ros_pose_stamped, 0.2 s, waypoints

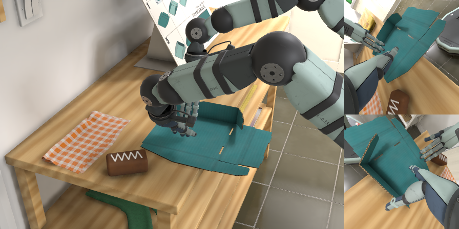R 558 -85 865, 0 -44 -90, -2 90 -44, 81, tips 12 -4 105, 23 120 81, 4 129 85, -15 122 82. L 542 157 851, 0 25 -97, -2 97 25, 24, tips 47 -88 62, 22 -120 82, 5 -128 87, -15 -122 82. Base. Camera 184 941 1502, 35 -77 -53, -91 -40 -2
right_pose: {position: {x: 0.5579, y: -0.0849, z: 0.8654}, orientation: {x: 0.008, y: -0.974, z: 0.227, w: 0.002}}
right_gripper: {position: 0.0806}
right_thumb: {thumb_x: 0.0120, thumb_y: -0.0037, thumb_z: 0.1047}
right_index: {index_x: 0.0225, index_y: 0.1203, index_z: 0.0814}
right_middle: {middle_x: 0.0036, middle_y: 0.1293, middle_z: 0.0851}
right_ring: {ring_x: -0.0150, ring_y: 0.1217, ring_z: 0.0820}
left_pose: {position: {x: 0.5416, y: 0.1566, z: 0.8512}, orientation: {x: -0.012, y: 0.992, z: 0.124, w: 0.000}}
left_gripper: {position: 0.0237}
left_thumb: {thumb_x: 0.0468, thumb_y: -0.0876, thumb_z: 0.0620}
left_index: {index_x: 0.0220, index_y: -0.1201, index_z: 0.0816}
left_middle: {middle_x: 0.0048, middle_y: -0.1276, middle_z: 0.0869}
left_ring: {ring_x: -0.0152, ring_y: -0.1218, ring_z: 0.0818}
base: {forward: 0.0000, left: 0.0000, turn_left: 0.000}

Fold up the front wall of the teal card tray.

right_pose: {position: {x: 0.5573, y: -0.0849, z: 0.8663}, orientation: {x: 0.007, y: -0.974, z: 0.226, w: -0.002}}
right_thumb: {thumb_x: 0.0124, thumb_y: -0.0035, thumb_z: 0.1047}
right_index: {index_x: 0.0226, index_y: 0.1207, index_z: 0.0810}
right_middle: {middle_x: 0.0035, middle_y: 0.1285, middle_z: 0.0859}
right_ring: {ring_x: -0.0151, ring_y: 0.1216, ring_z: 0.0821}
left_pose: {position: {x: 0.5376, y: 0.1847, z: 0.8534}, orientation: {x: -0.010, y: 0.992, z: 0.125, w: 0.001}}
left_gripper: {position: 0.0240}
left_thumb: {thumb_x: 0.0469, thumb_y: -0.0877, thumb_z: 0.0621}
left_index: {index_x: 0.0223, index_y: -0.1208, index_z: 0.0814}
left_middle: {middle_x: 0.0033, middle_y: -0.1284, middle_z: 0.0861}
left_ring: {ring_x: -0.0151, ring_y: -0.1213, ring_z: 0.0823}
